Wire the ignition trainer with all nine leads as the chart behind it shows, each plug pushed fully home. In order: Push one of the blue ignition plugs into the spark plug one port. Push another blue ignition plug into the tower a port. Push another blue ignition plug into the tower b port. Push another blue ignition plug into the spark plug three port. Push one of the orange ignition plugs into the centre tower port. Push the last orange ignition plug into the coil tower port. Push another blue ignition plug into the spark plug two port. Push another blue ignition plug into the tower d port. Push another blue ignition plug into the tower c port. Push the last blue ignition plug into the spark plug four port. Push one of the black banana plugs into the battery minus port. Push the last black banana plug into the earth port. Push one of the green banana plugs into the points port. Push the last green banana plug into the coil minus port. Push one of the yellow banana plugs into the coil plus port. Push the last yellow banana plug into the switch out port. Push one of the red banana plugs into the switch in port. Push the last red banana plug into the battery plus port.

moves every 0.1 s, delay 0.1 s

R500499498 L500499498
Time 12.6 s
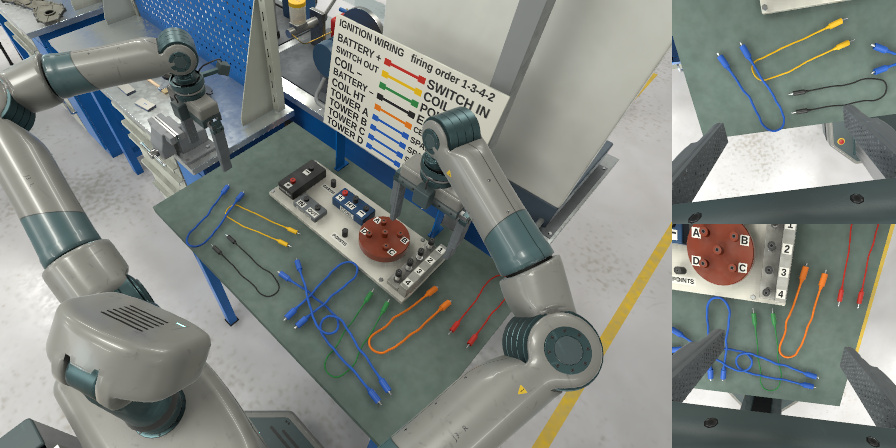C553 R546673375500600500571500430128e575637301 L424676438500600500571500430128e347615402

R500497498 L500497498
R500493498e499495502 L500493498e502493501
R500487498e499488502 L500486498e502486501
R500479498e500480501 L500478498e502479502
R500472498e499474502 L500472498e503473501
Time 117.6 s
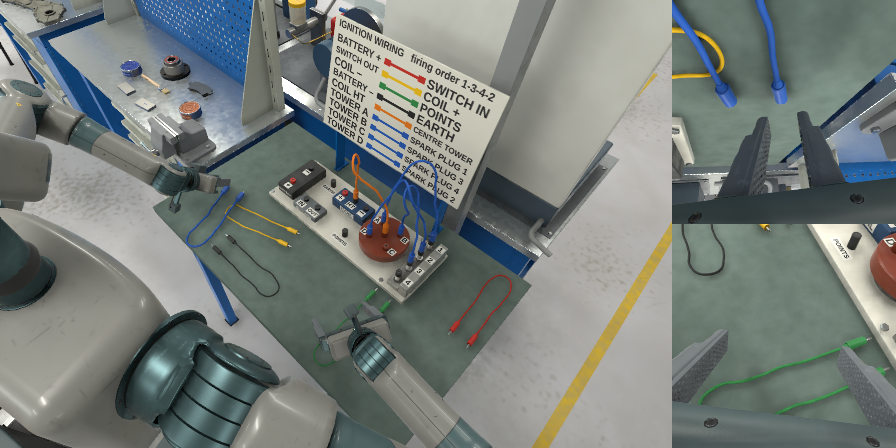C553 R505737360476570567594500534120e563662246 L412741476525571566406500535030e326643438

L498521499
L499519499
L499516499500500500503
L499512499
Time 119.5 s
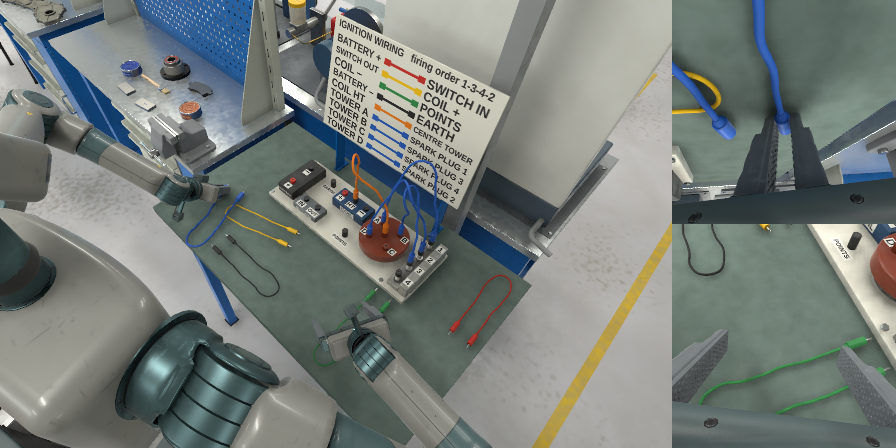C553 R504737360475570567594500534120e563662246 L411750476525571565407500536014e328648437

L498450500498498498500
L496433501496497496500e477458497
L493422503494496494500e470450493
L491414504491495491500
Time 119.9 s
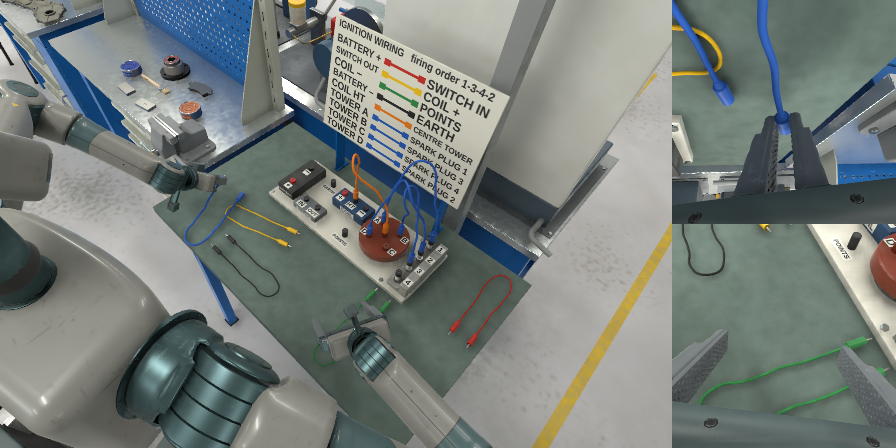C553 R504736360475570567594500535120e563662246 L411736476525572565406502534014e323640437

L489411504488493489500
L488407504485492487500
L488404503484491486500
L489402501483490486500
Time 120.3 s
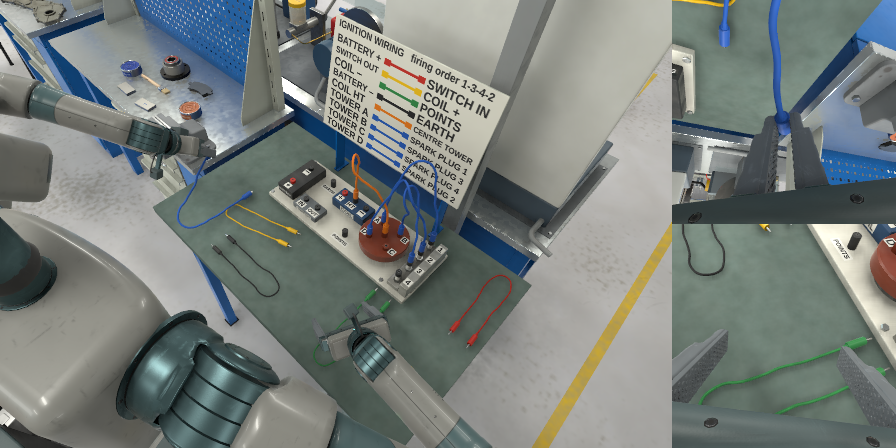C553 R504736360475570567594500535120e564662246 L407705478530577557405518525014e307620430

L490400499482490486500e472463476
L494400495481489486500
L499401491481489486500
L505409483481489487500
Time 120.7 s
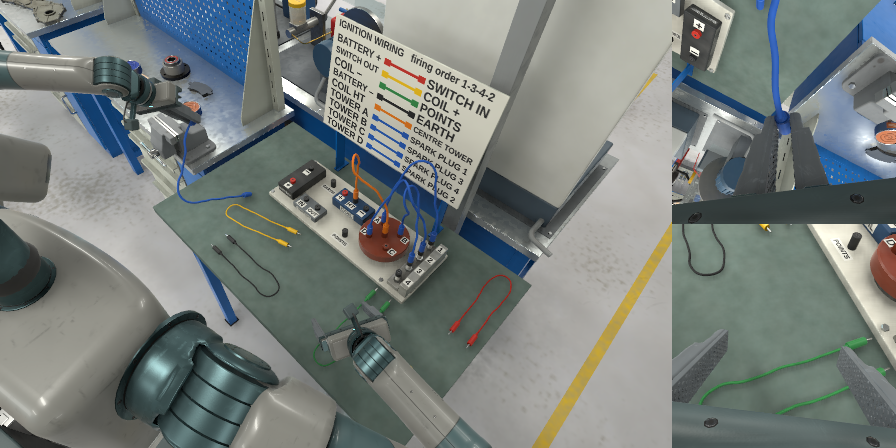C553 R504736360475570567594500535120e564662246 L404678479535581547406534511014e300612424

L510420477480489487500
L516440471480489488500e507476500
L521460465480489489500
L528482458480489490500
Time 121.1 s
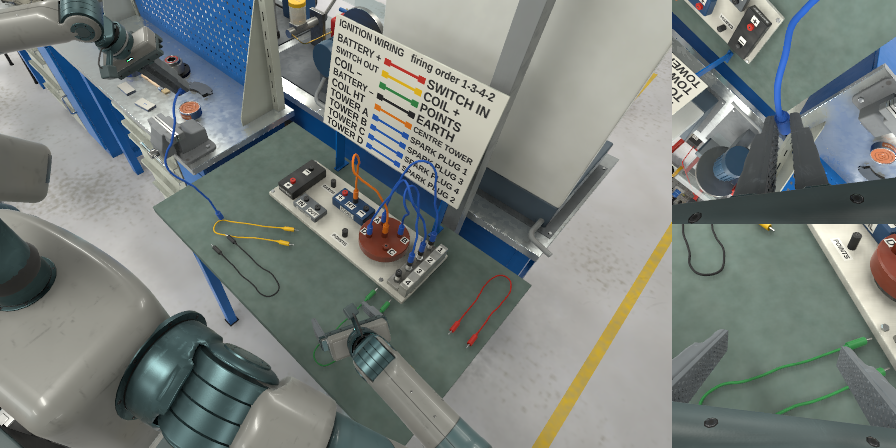C553 R504736360475570567594500535120e564662246 L406653473542584534412547491014e299604421

L533498452479488490500
L540509445479488491500
L545514440479488491500e521494514
L550517434479489491500e527491516
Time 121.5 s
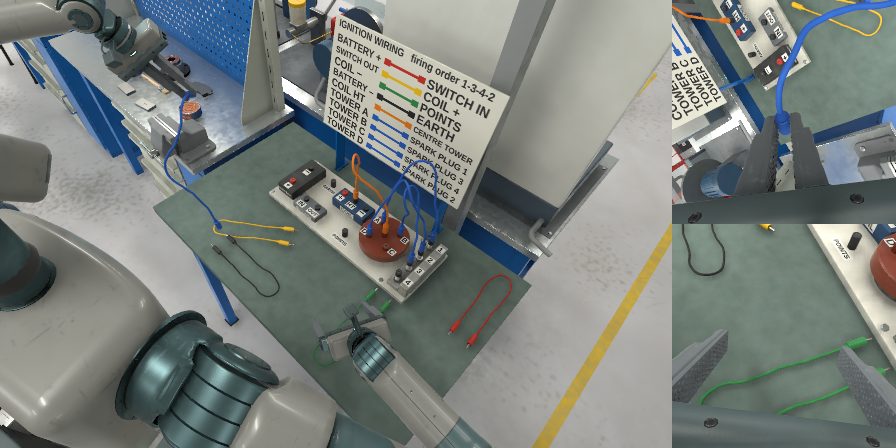C553 R504736360476570567594500534120e564662246 L416649459547586521420551469014e303601424

L554518430479489492500
L556518426478489493500
L558518424478489493500e548491524
L558519424477489493500e553493524
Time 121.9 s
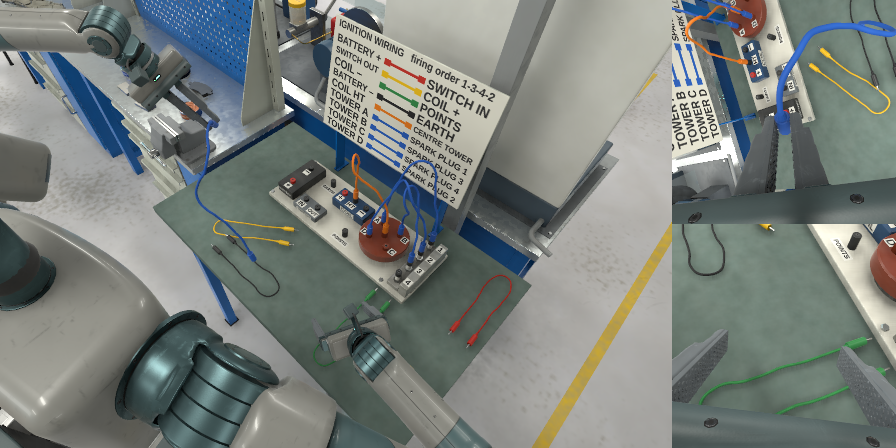C553 R504736360476570567594500534120e563662246 L435656435553585506431547445014e316597431

L558519424477489494500e558496525
L555520426477489494500e561500523
L552520429477490495500e562506522
L546526434477490495500e559515520
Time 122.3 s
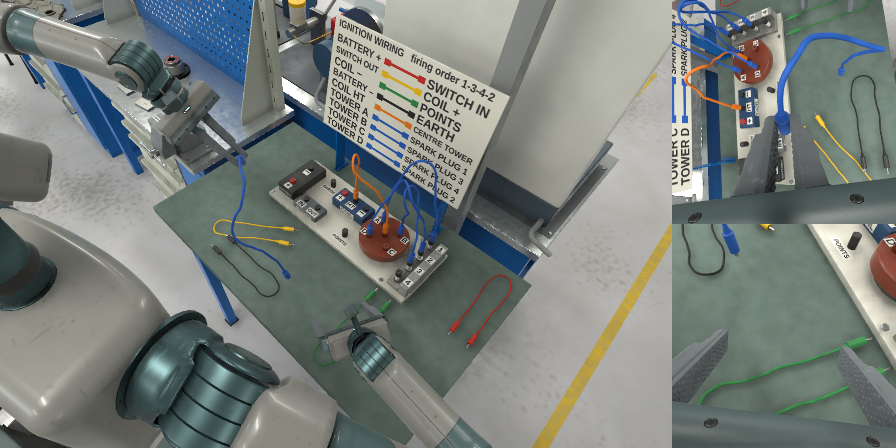C553 R504737360476570567594500534120e563662246 L451662414557582495440537429014e330595437

L542534439477490496500e556531521
L536546446478490496500e551549520
L532556452479491497500e546565518
L526560460482493497500e537572513
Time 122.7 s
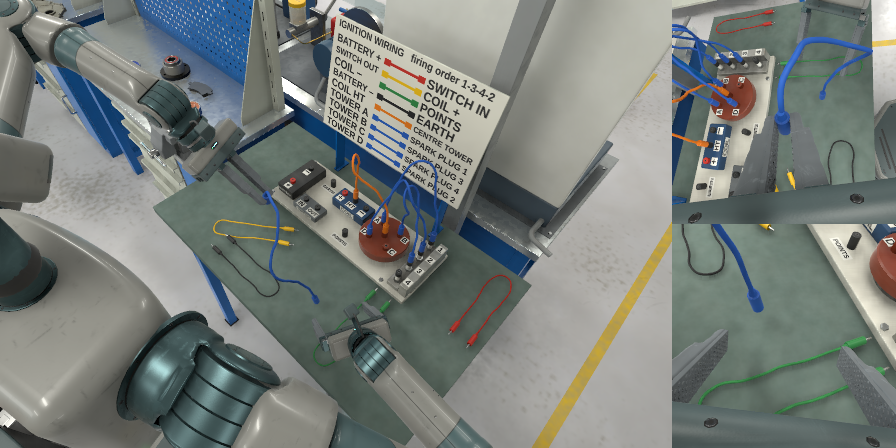C553 R505736360476570567594500534120e563662246 L465672395561577482451519415014e349602443

L521557468485494498500
L515545476489496498500
L510532483493497498500
L505518490
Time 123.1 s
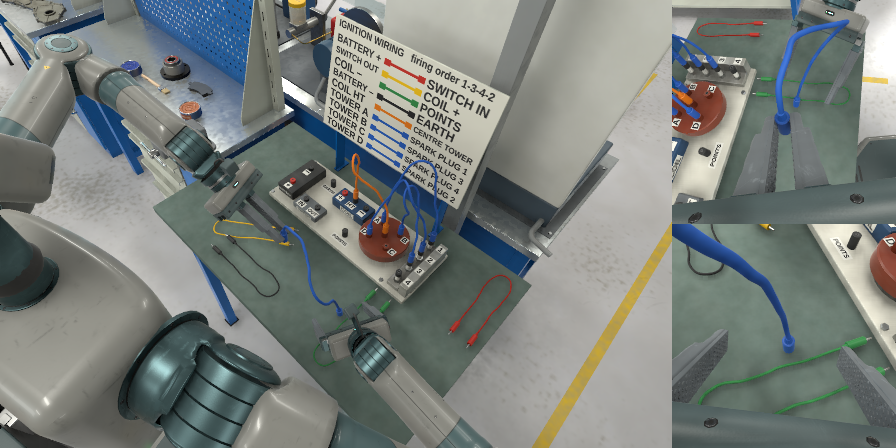C553 R505737360475570567594500534120e564662246 L473690384564572473457504410014e360624447

hold
hold
hold
hold
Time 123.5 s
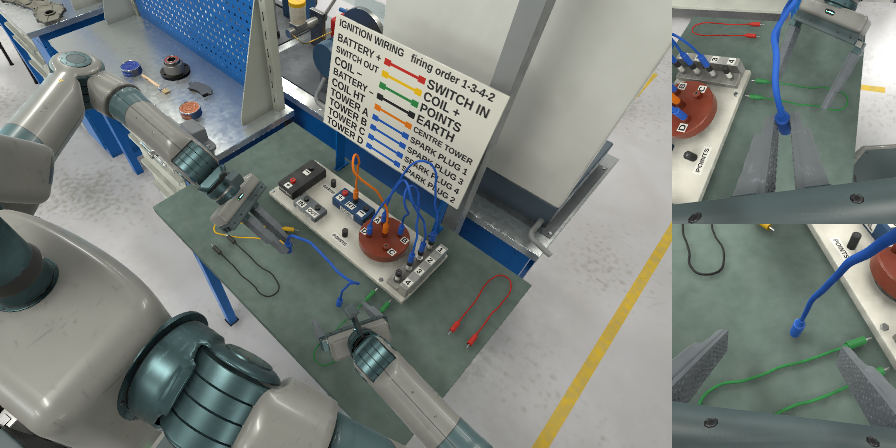C553 R505737360475570567594500534120e564662246 L475695381565570472458502409014e361630446

hold
hold
hold
L498499499
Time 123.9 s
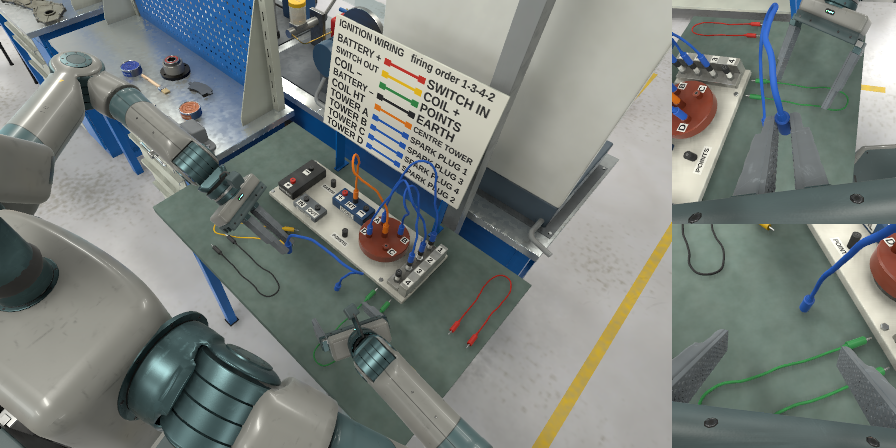C553 R505737360475570567594500534120e564662246 L475695381565570472458502409014e361630446

hold
L498499500
L498499500
hold
hold
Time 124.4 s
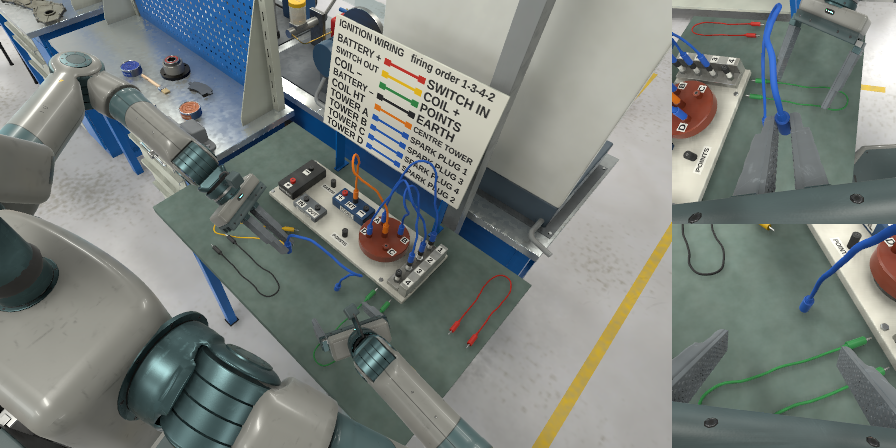C553 R505737360475570567594500534120e564662246 L475695381565570472458502409014e361630446

hold
R499502505501500501491
R499506511503500502469
R500511521506501504500
R500515530509501506479
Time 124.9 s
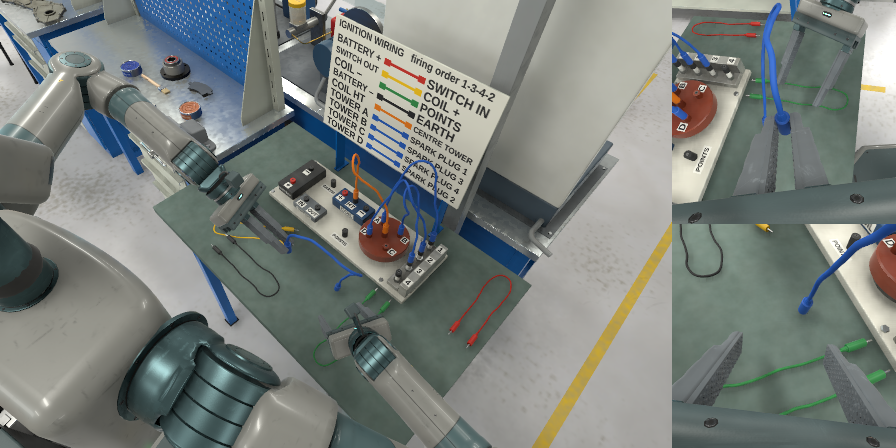C553 R505738362475569568594501534089e563663247 L474695381565570472458502409014e361630446

R500518536511501507500
R500519538511500507484
R498516536510500506500
R497511533507500505488
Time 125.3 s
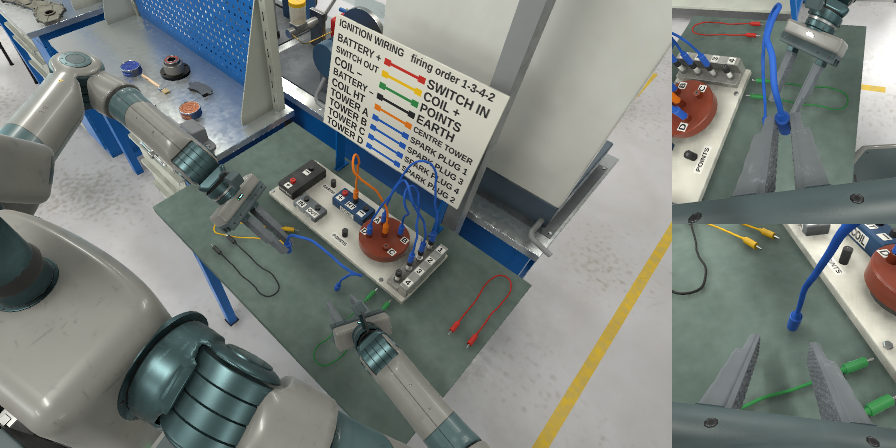C553 R505744373470559575594504534052e561672251 L475695381565570472458502409014e361630446

R494505528505500503500
R493501524502501501495
R493499518
R494498513
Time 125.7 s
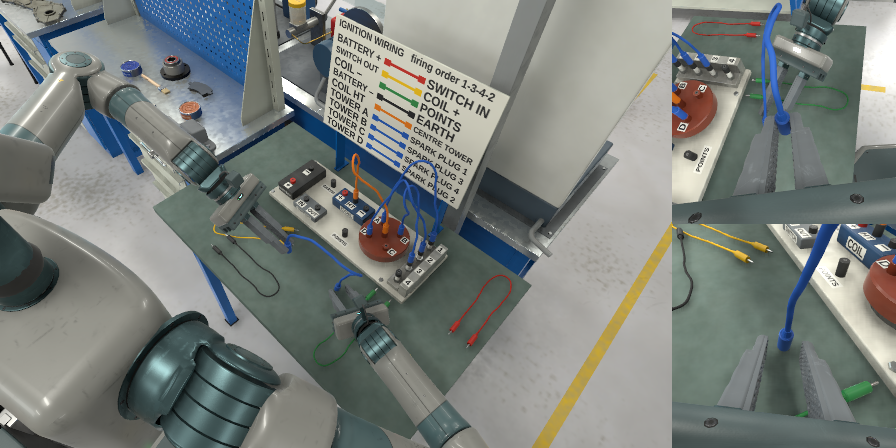C553 R504746382468554578594506534035e559679257 L475695381565570472458502409014e361630446

R496498507500500500500
hold
R498499501
R499499500500500500465
